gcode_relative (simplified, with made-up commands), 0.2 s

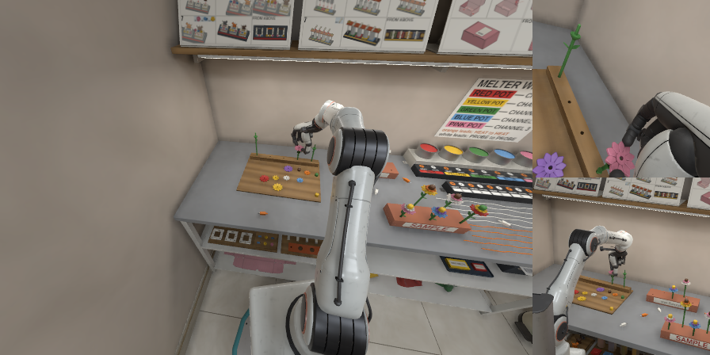R 799 -130 106, 0 0 -100, 95 31 0, 23, tips 24 36 155, 24 97 156, 9 63 90, -15 60 80, -31 59 72. Base. Camera 23 146 689, 70 -8 -71, -12 -99 0

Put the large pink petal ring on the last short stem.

G91 G1 X0.0 Y0.1 Z-9.0 A0.0 B0.0 C0.0 S7.5
